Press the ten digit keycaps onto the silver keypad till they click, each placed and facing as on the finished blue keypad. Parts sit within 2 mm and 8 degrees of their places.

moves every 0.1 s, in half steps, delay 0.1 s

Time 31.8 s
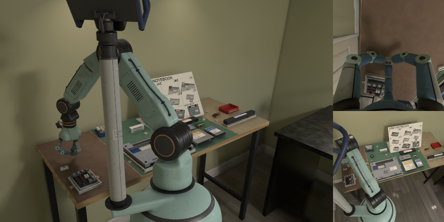C523 R395674533491600504590506542016t500483633i514508633m487508633e455552507

R539476436510442507500i495497497
R541482437510442501500
R540488434510440498500
R538496434507440493500
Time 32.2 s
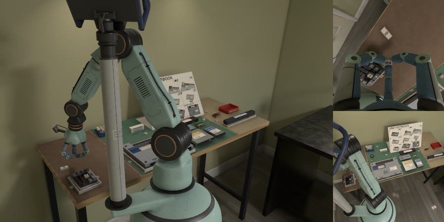C523 R404670518484598508562504578016t500483633i514508633m487508632e465541499

R539502436504440487500
R538508437501440484500
R538514437498442482500
R534518442496446483500
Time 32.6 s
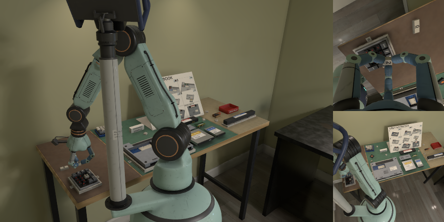C523 R413671504491599505520497598016t500483633i514508633m487508632e468538493

R531520447495452485500
R523526462495466488500
R513528479497480495500
R504516493
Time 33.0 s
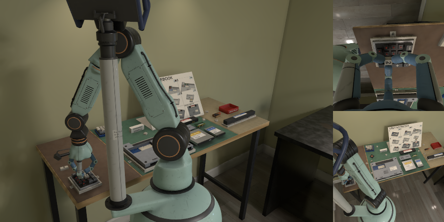C523 R419675494499600501491499600016t500483633i514508633m487508632e465539491

R501504499499498499500
R500500500
hold
hold
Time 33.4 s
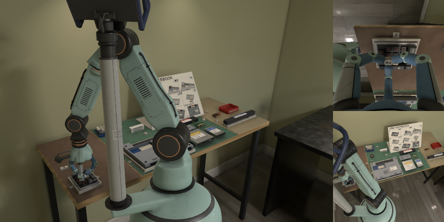C523 R419677493500600500487500599016t500483633i514508633m487508632e463540491

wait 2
R500508500500502500500m503498498
R500516500i496498497
R500518500t500502499
R500516500m503499499
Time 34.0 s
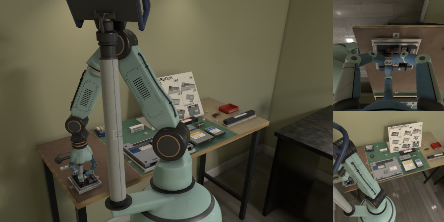C523 R419679493501600500488500599016t500483633i514508633m487507632e462541492

R500510500i497498498m502499499
hold
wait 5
R500502500
R500504500
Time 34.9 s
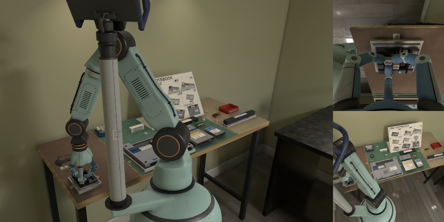C523 R419681494500600500488500599016t500483633i514508633m487507633e460542492

hold
hold
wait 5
Rt500501499i498499499m501500499
R500500500500500503500t500501500i499500500m501500500
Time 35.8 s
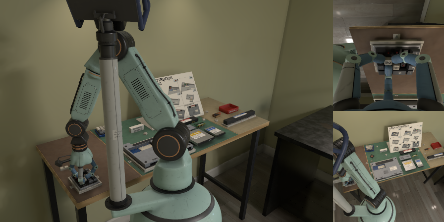C523 R419681494500600500488500599016t500483633i514508633m487507633e460542492

Rt500498500i502501500m498501500
hold
hold
hold
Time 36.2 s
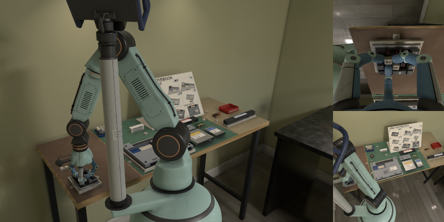C523 R419681494499600500488500599020t500481633i516509633m485508633e460542492

Rm499501500
hold
Rt500501500
hold
Rt500505500i496498500m504498500
R501492501t500505500
R503486503t500505500i496497500m504497500
R503490503t500504500i495497500m504497500
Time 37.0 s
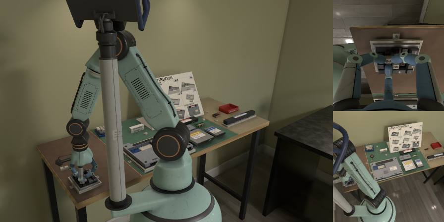C523 R419680494499600500488500599013t500486633i513508633m487508633e461542492

Rt500504500m504497500
Rt500504500i495498500m505498500
Rt500505500i495497500m505498500
R500502500t500505500i495497500m505498500
